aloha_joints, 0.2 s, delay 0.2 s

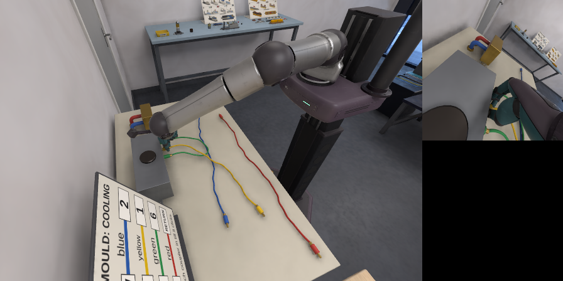R joints -23 82 -44 58 11 58 101, 657 -80 59, -1 1 -100, -14 -99 -1, 7, tips 13 33 125, 25 55 127, 7 56 126, -10 42 56, -22 42 51. Torso joints 869. Base. Camera 673 515 648, -24 -67 -70, -94 35 -1
[-0.403, 1.429, -0.765, 1.008, 0.185, 1.013, 1.762, 0.07, 0.013, 0.033, 0.125, 0.025, 0.055, 0.127, 0.007, 0.056, 0.126, -0.010, 0.042, 0.056, -0.022, 0.042, 0.051, 0.869, 0.000, 0.000, 0.000]

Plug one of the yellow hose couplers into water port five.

[-0.405, 1.428, -0.764, 1.015, 0.185, 1.009, 1.761, 0.00, 0.017, 0.058, 0.116, 0.021, 0.040, 0.121, 0.005, 0.043, 0.120, -0.010, 0.043, 0.056, -0.021, 0.042, 0.051, 0.869, 0.000, 0.000, 0.000]
